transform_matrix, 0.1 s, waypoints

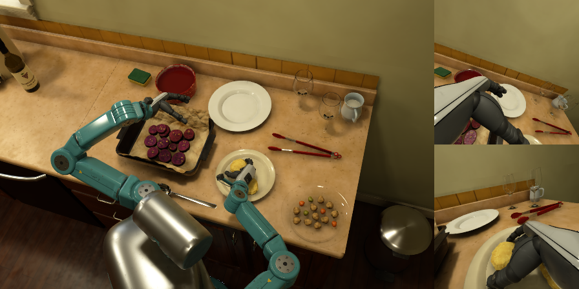R 447 290 18, -8 78 -63, 99 11 0, 54, tips 15 -1 125, 15 93 125, 6 44 74. L 342 433 299, 71 -47 -53, -41 -88 23, 96, tips 15 12 123, 21 -106 124, 4 -106 125. Camera 192 -435 1421, 14 52 -84, 89 -43 -12
right matrix: -0.071 0.994 -0.083 0.447 0.622 0.109 0.776 0.290 0.780 0.004 -0.626 0.018; gripper: 0.054; thumb: 0.015 -0.001 0.125; index: 0.015 0.093 0.125; middle: 0.006 0.044 0.074
left matrix: 0.571 -0.413 0.710 0.342 -0.057 -0.883 -0.467 0.433 0.819 0.226 -0.527 0.299; gripper: 0.096; thumb: 0.015 0.012 0.123; index: 0.021 -0.106 0.124; middle: 0.004 -0.106 0.125

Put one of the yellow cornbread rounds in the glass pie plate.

right matrix: -0.061 0.995 -0.080 0.450 0.631 0.100 0.769 0.291 0.774 -0.003 -0.634 0.018; gripper: 0.053; index: 0.015 0.091 0.126; middle: 0.006 0.044 0.075
left matrix: 0.568 -0.414 0.711 0.342 -0.058 -0.882 -0.467 0.433 0.821 0.224 -0.525 0.299
